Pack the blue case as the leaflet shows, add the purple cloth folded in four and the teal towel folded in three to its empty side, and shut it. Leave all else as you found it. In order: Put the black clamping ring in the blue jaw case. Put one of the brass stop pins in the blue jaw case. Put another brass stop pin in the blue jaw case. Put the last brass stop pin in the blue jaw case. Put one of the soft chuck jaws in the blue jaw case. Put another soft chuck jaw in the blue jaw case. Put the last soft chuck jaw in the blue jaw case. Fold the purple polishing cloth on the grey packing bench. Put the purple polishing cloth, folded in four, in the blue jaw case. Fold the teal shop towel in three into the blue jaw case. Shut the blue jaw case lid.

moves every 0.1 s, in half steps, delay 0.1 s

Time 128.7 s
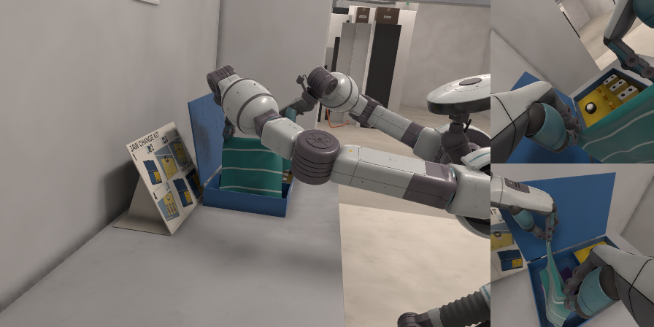C516 R540592642482588457443526578000t522545654i534563655m509563654e637570728 L491592650493599515482514403000t519452654i534440654m509438655e552576535

R512558570508504491500e539524520 L511558573499500498500
R512558564508506491500e534520517 L512562567496500498500
R510562551510510490500e517516509 L508562555493500498500e518498555
R507564538513516490500e500514503 L505564542492500499500e514484550
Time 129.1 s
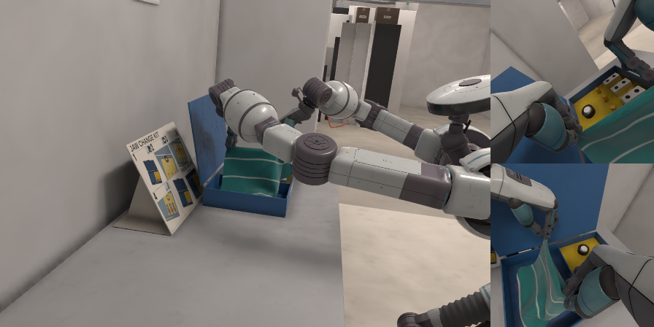C516 R543605656488592462446526580000t522545654i534563655m509563654e645575732 L494605664496599514482513402000t519452654i534440654m509438655e554581548

R500564503514520489500e469510489 L498562507489500499500e508484517
R494558467513520490500e440504476 L492558473489500499500e497500487
R488550436510516490500e422500465 L483548440490500500500
R484540421508514491500e413500457 L482540425492500499500
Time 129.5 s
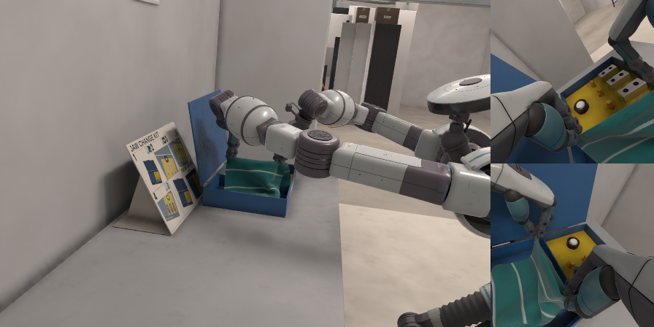C516 R543617659490595470458523588000t522545654i534563655m509563654e641577730 L494617667497600506482505402000t519452654i534440654m509438655e556579553

R485540420508514491500e410498451 L484540421492500499500
R488546423508516491500e409492442 L486546427490500497500
R487552429510516490500e417470440 L487552434489500499500
R488560436510518490500e423458438 L489562440489500499500e490526465
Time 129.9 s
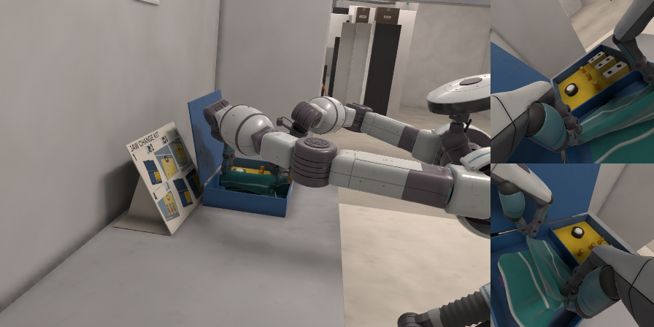C516 R540626644493597476469521593000t522545654i534563655m509563654e623577721 L491626652497600500482500402000t519452654i534440654m509438655e553582541

R488556446507514492500e438462444 L488556449492500499500e492524468
R495560458505510493500 L494564457493500498500
R492542471 L492542471
R498538481500502497500e478486479 L497534480
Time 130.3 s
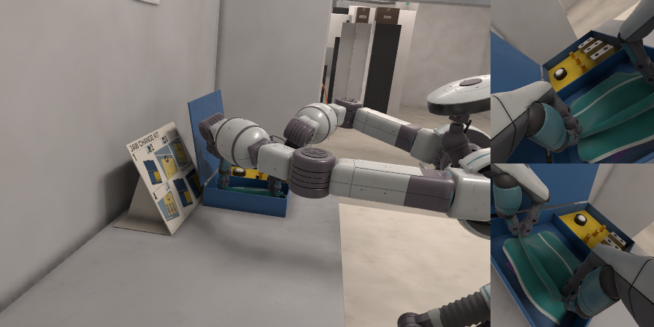C516 R538638632496598482479517596000t522545654i534563655m509563654e610571710 L489638641499600494482494402000t519452654i534440654m509438655e551587534

R499522488e491476489 L499522488
hold
hold
hold
